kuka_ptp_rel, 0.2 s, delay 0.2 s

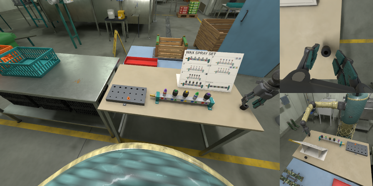R joints 111 80 61 93 94 80 -150, 667 -668 38, 1 1 -100, -31 -95 -2, 52. Torso joints 641. Base. Camera 128 2 618, 66 11 -74, 15 -99 -1

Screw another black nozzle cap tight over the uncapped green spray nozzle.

PTP_REL {A1 -0.94, A2 -0.21, A3 -0.75, A4 -0.19, A5 -0.10, A6 -1.67, A7 -0.03}
